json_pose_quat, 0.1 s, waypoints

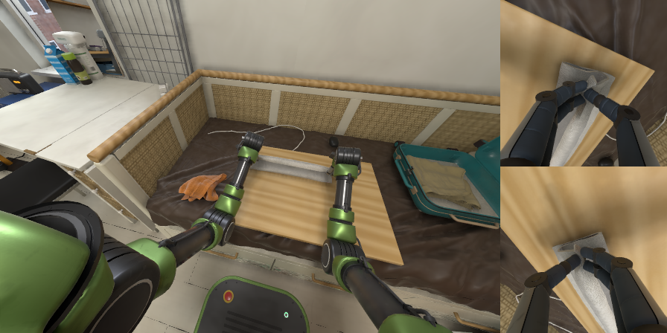R 732 -245 79, 21 0 -98, -93 32 -20, 0, tips 0 -12 145, 12 4 146, -12 4 147. L 735 150 80, 21 -1 -98, 94 28 20, 0, tips 0 9 144, 12 -3 146, -12 -3 146. Base. Head 14 48. Camera 111 19 719, 65 16 -74, 24 -97 0
{"right": {"position": [0.732, -0.245, 0.079], "rotation": [0.085, -0.579, 0.808, -0.060], "gripper": 0.000, "thumb": [0.000, -0.012, 0.145], "index": [0.012, 0.004, 0.146], "middle": [-0.012, 0.004, 0.147]}, "left": {"position": [0.735, 0.150, 0.080], "rotation": [0.090, 0.597, 0.795, 0.059], "gripper": 0.000, "thumb": [0.000, 0.009, 0.144], "index": [0.012, -0.003, 0.146], "middle": [-0.012, -0.003, 0.146]}, "base": [0.000, 0.000, 0.000], "head": [0.243, 0.836]}

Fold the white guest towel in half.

{"right": {"position": [0.706, -0.246, 0.110], "rotation": [0.092, -0.585, 0.803, -0.065], "thumb": [0.000, 0.016, 0.128], "index": [0.012, -0.018, 0.134], "middle": [-0.012, -0.018, 0.134]}, "left": {"position": [0.708, 0.151, 0.111], "rotation": [0.099, 0.601, 0.790, 0.070], "thumb": [0.000, -0.017, 0.129], "index": [0.012, 0.019, 0.134], "middle": [-0.012, 0.019, 0.134]}, "head": [0.241, 0.837]}
